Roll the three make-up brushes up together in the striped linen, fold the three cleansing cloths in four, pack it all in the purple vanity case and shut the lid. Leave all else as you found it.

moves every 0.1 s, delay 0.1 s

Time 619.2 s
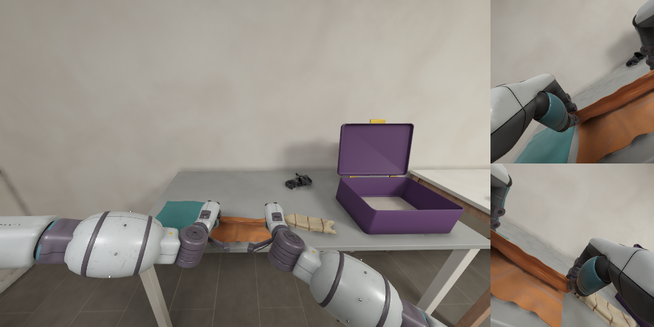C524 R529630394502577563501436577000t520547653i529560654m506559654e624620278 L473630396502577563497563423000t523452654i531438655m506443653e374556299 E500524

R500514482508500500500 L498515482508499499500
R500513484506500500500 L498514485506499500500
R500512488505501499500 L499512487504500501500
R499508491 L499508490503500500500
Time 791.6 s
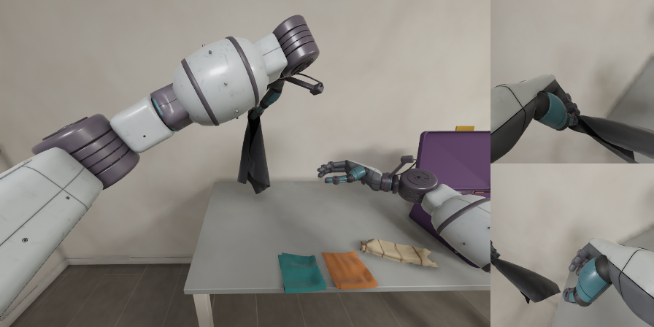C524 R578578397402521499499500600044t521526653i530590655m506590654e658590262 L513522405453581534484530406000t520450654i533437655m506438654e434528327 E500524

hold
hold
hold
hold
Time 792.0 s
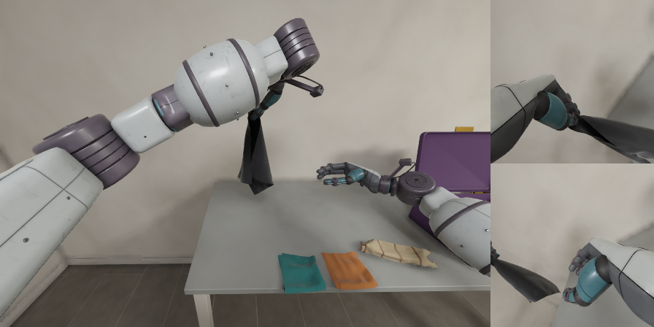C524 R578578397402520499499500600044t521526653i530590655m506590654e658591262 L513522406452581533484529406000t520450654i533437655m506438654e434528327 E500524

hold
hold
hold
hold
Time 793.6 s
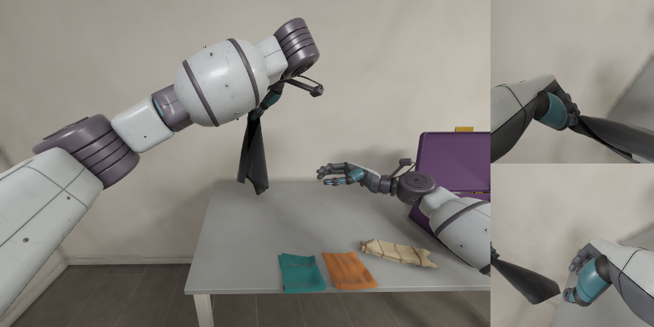C524 R578578397402521499499500600044t521526653i530590655m506590654e658590262 L513522406452581533484529406000t520450654i533437655m506438654e434528327 E500524

hold
hold
hold
hold
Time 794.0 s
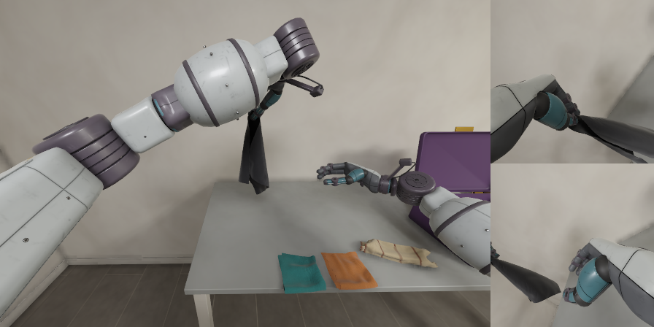C524 R578578397402521499499500600044t521526653i530590655m506590654e658590262 L513522406452581533484529406000t520450654i533437655m506438654e434528327 E500524

hold
hold
hold
hold
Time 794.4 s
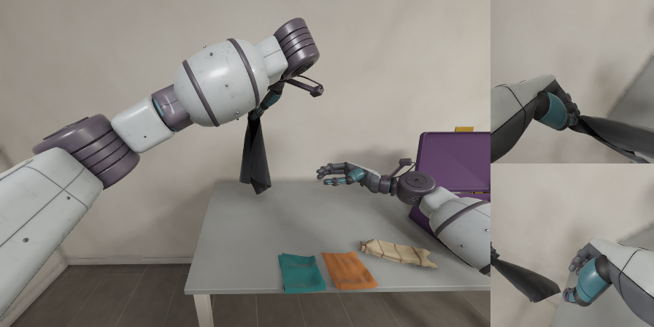C524 R578578397402521499499500600044t521526653i530590655m506590654e658590262 L513522406452581533484529406000t520450654i533437655m506438654e434528327 E500524

hold
hold
hold
hold
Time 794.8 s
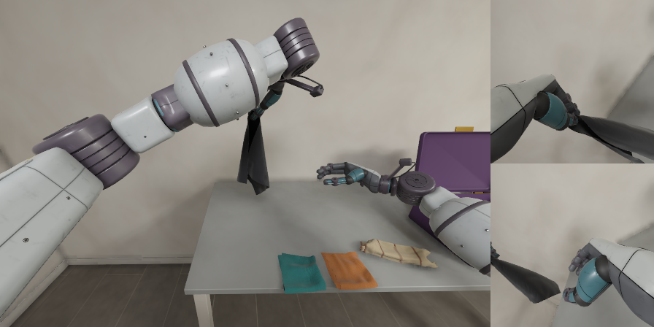C524 R578578397402521499499500600044t521526653i530590655m506590654e658590262 L513522406452581533484529406000t520450654i533437655m506438654e434528327 E500524

hold
hold
hold
hold
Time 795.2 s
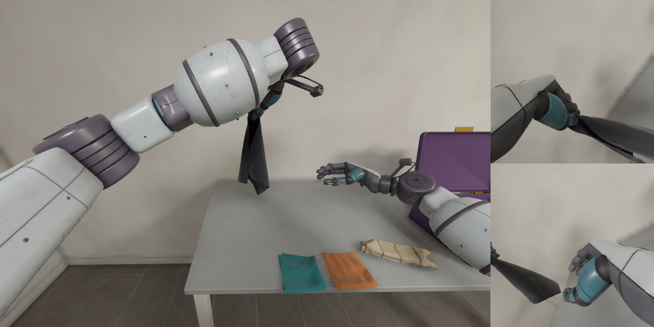C524 R578578397402521499499500600044t521526653i530590655m506590654e658590262 L513522406452581533484529406000t520450654i533437655m506438654e434528327 E500524

hold
hold
hold
hold
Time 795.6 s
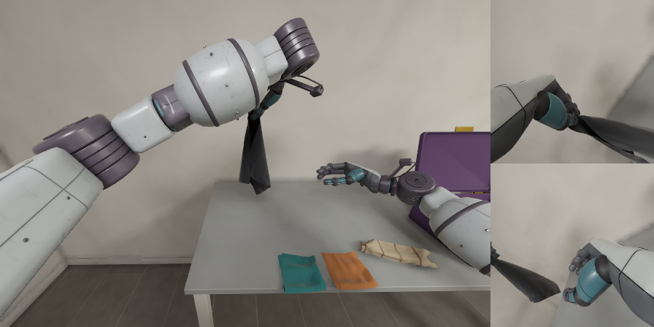C524 R578578397402521499499500600044t521526653i530590655m506590654e658590262 L513522406452581533484529406000t520450654i533437655m506438654e434528327 E500524

hold
hold
hold
hold
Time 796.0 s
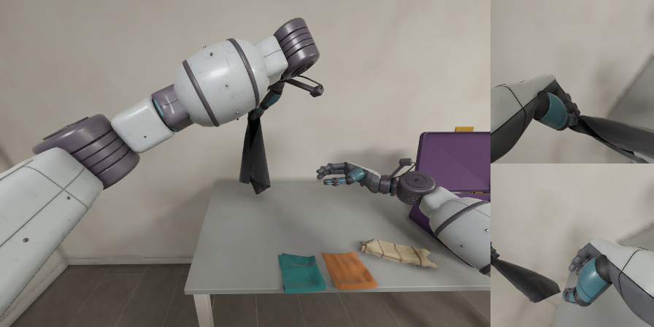C524 R578578397402521499499500600044t521526653i530590655m506590654e658590262 L513522406452581533484529406000t520450654i533437655m506438654e434528327 E500524

hold
hold
hold
hold
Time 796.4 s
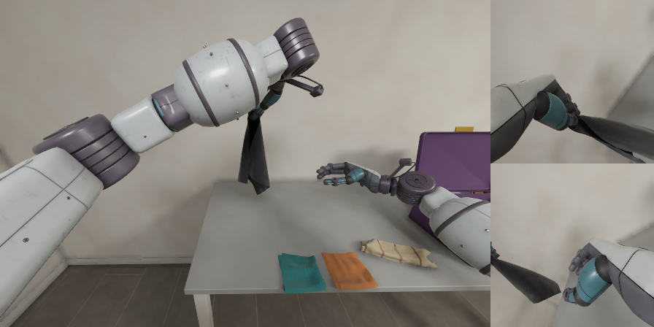C524 R578578397402521499499500600044t521526653i530590655m506590654e658590262 L513522406452581533484529406000t520450654i533437655m506438654e434528327 E500524

hold
hold
hold
hold
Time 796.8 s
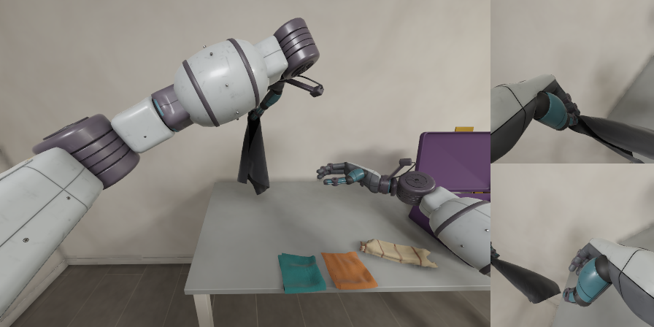C524 R578578397402521499499500600044t521526653i530590655m506590654e658590262 L513522406452581533484529406000t520450654i533437655m506438654e434528327 E500524

hold
hold
hold
hold
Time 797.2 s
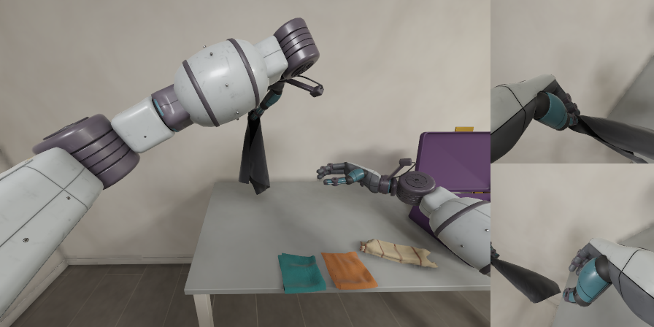C524 R578578397402521499499500600044t521526653i530590655m506590654e658590262 L513522406452581533484529406000t520450654i533437655m506438654e434528327 E500524

hold
hold
R498498496500503500500
R495495491501507502500
R491492485502512503500 L500499499
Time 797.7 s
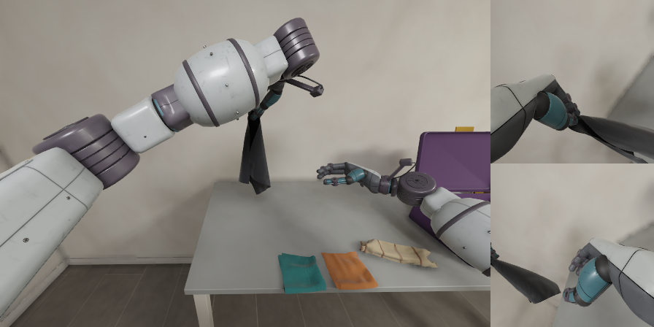C524 R578578396402520502502500600044t521526653i530590655m506590654e659590261 L513522406452581533484529406000t520450654i533437655m506438654e434528327 E500524

R488491482502514504500
R488490484501513504500
R489493488500511503500
R490493490501510502500e516462492
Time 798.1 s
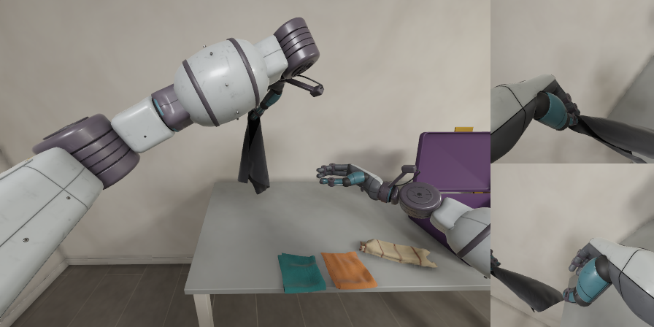C524 R574574391403515521521499598044t521526653i530590655m506590654e666582251 L513522406452581533484530406000t520450654i533437655m506438654e434528327 E500524

R487494490501506502500e508484495
R486495491501503502500e498516496
R494495495500504502500e492535494
R500498497500506502500
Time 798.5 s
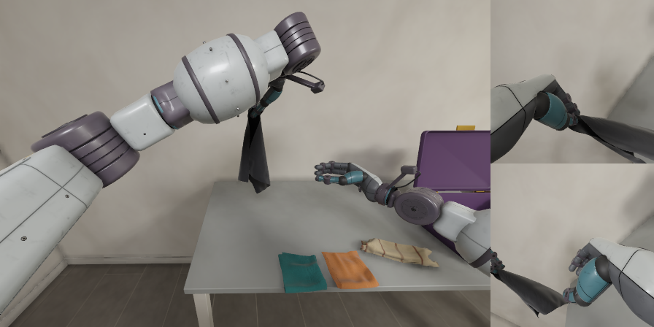C524 R569570387405512530530498596044t521526653i530590655m506590654e670575247 L513520405452581533484530406000t520450654i533437655m506438654e435526327 E500524

R498497497501506502500
R496496496501506501500
R493496495501507502500e484537498
R488493493501511503500e473553500
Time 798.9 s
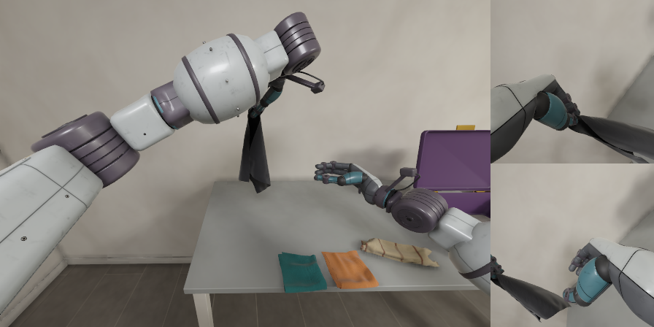C524 R568568385408510538538498592044t521526653i530590655m506590654e665590245 L513520405452581533484529406000t520450654i533437655m506438654e435527327 E500524

R483490491501514504500
R482488492502516505500
R480487493503517504500
R477487495504516504500
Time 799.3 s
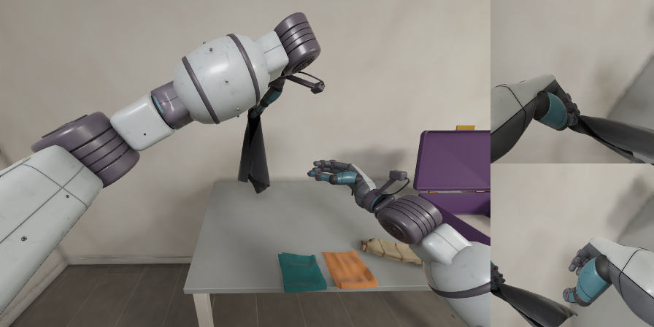C524 R562563383417504556556499583044t521526653i530590655m506590654e650615246 L513520405452581533484529406000t520450654i533437655m506438654e435527327 E500524

R475487496504516504500e433551523
R473486496504516503500e431543525
R470485496505516503500e427537526
R468484497505515503500
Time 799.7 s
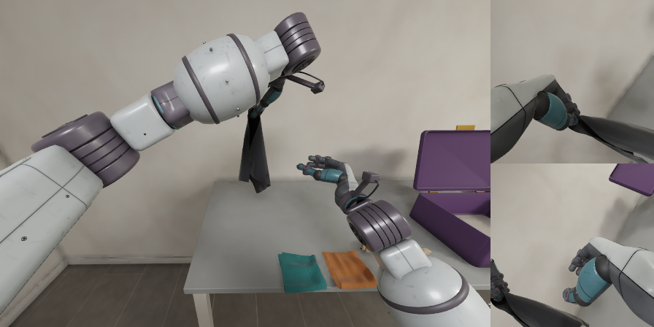C524 R553557381433497574574498567044t521526653i530590655m506590654e623637254 L513520405452581533484529406000t520450654i533437655m506438654e435527327 E500524

R466485499504515503500
R465485500504516503500e421518525
R464484500505516503500e429509525
R464484501505515503500e449498528
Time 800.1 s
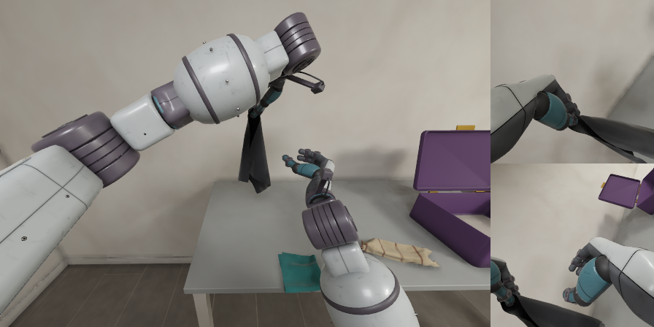C524 R542550381452489587588499548044t521526653i530590655m506590654e592647264 L513520405452581533484529406000t520450654i533437655m506438654e435527327 E500524

R464483503505515503500e468487534
R465484507505514502500e481479539
R467485511504512501500e488473542
R470487516504510501500e495469542
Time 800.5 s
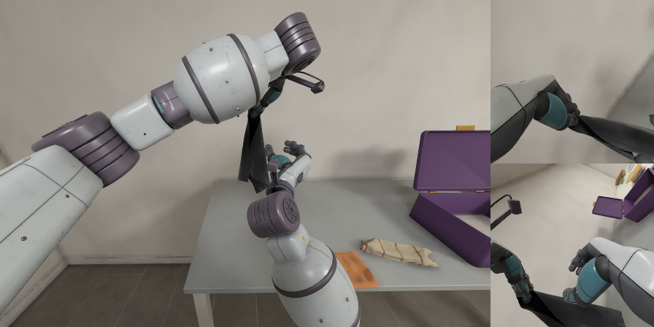C524 R528543383472481594596499528044t521526653i530590655m506590654e576643277 L513520405452581533484529406000t520450654i533437655m506438654e435526327 E500524

R475488517504509501500e496470537
R482491515503507500500e490479526
R488494511501504500500e487489514
R494498506500502500500
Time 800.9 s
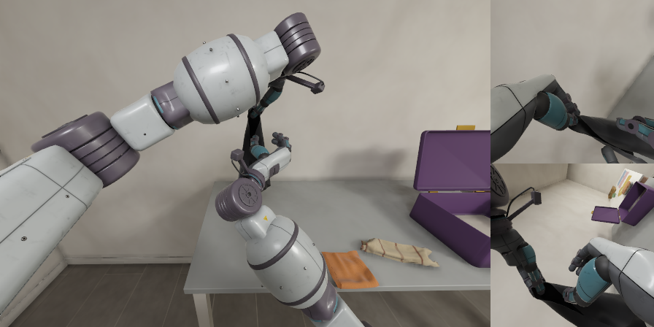C524 R520539389485476596599499516044t521526653i530590655m506590654e572632292 L513520405452581533484529406000t520450654i533437655m506438654e435526327 E500524

hold
hold
hold
hold
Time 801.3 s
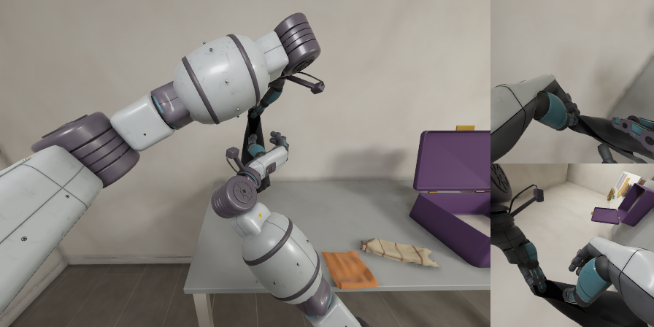C524 R519538390486476596599500515044t521526653i530590655m506590654e570631293 L513520405452581533484529406000t520450654i533437655m506438654e435527327 E500524

hold
hold
hold
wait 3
R499496502
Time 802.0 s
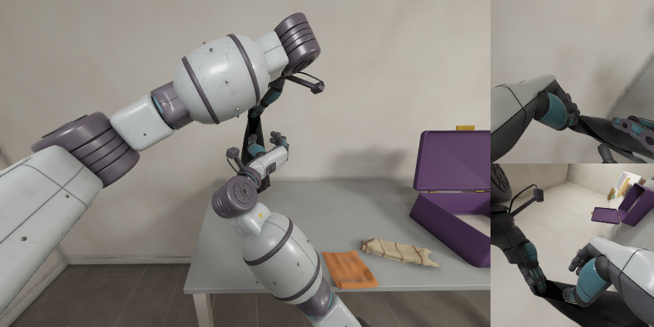C524 R519538390485476596599499515044t521526653i530590655m506590654e570631293 L513520405452581533484529406000t520450654i533437655m506438654e435527327 E500524

R497493503
R496491505
R496491506
R498492509
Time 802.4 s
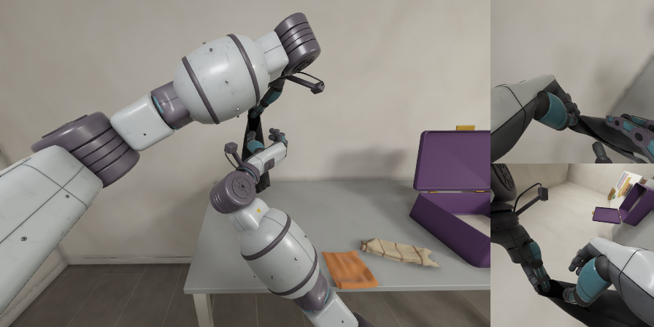C524 R518536391485476596599499515044t521526653i530590655m506590654e568630295 L513520405452581533484530406000t520450654i533437655m506438654e435527327 E500524

R499495511i500499500m500499500e499493508
R500497512e501493507
R501499513t500503500i500498500m500498500e500494505
R501499514i500499500m500499500e499495504
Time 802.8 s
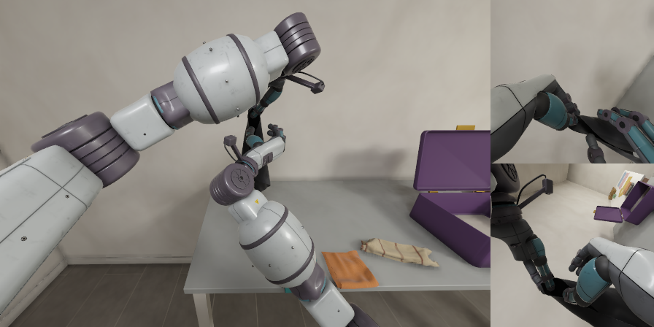C524 R517533396486476596599499515043t521526653i530589655m506590654e567627298 L513520405452581533484529406000t520450654i533437655m506438654e435527327 E500524

R500500513t501508498i500496499m500498499e499496504
R500500511t500502500i500497500m500497500e499496504
R500501509t500504500i500496500m500496500
R500503506i500497501m500496501
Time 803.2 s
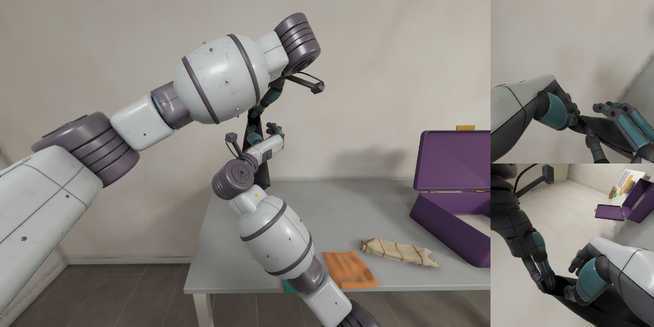C524 R517533401486476596599499515035t522531653i530586654m506587654e566625300 L513520405452581533484529406000t520450654i533437655m506438654e435527327 E500524

R501505503t500503500i500496500m500495500
R502507501t500504500i500495500m500495500
R503509501t500503499i500497499m500499499
R503511500t501511498i500493498m500497499
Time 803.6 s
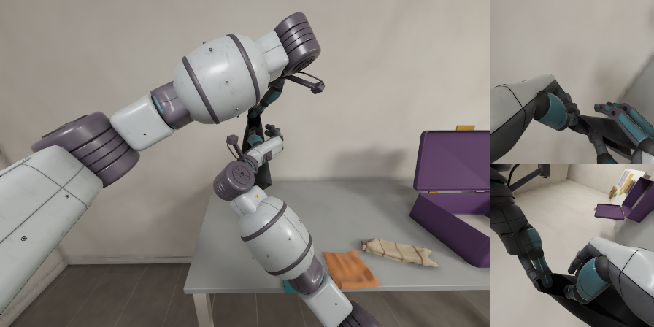C524 R518536403485476596599499515025t522535653i530581655m506581654e567625299 L513520405452581533484530406000t520450654i533437655m506438654e435527327 E500524

R503512500t500501500i500498500m500497500e507505494
R504513499t499500500m500499500e508506494
R505514499t500508498i500494499m500497499e508507493
R506515499t499498500i500501500m500501500e507507492
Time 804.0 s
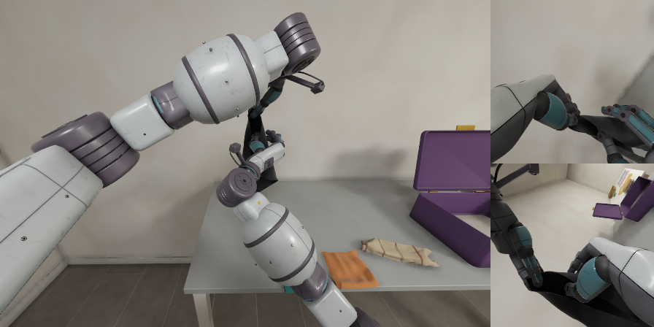C524 R519541403485476596599499515019t522539652i530578654m506579654e569628297 L513520405452581533484529406000t520450654i533437655m506438654e435526327 E500524

R505513500t500505499i500497499m500498500e507506492
R504511500t500494502i500504501m500501501
R502508500t500500501i500500501
R501504500t501506498i500496499m500498499
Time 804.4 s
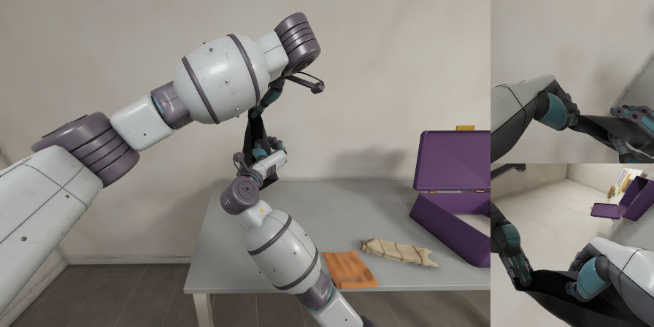C524 R521546403485476596599499515016t522541652i530577654m506578654e572631294 L513520405452581533484530406000t520450654i533437655m506438654e435527327 E500524

Rt500498500i500501500m500500501
Rm500500501
Rt499494502i500504501m500501501
hold
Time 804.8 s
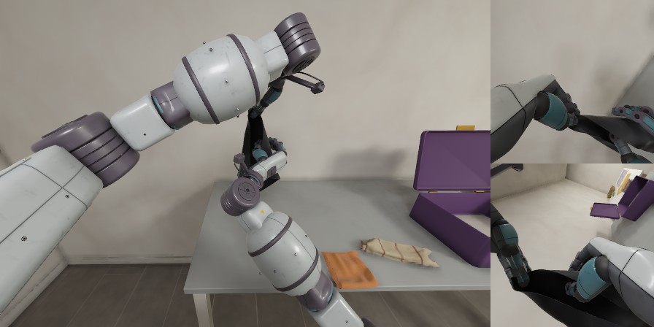C524 R521547402485476596599499515018t522539652i530577654m506578655e572631293 L513520405452581533484529406000t520450654i533437655m506438654e435527327 E500524

hold
hold
hold
hold
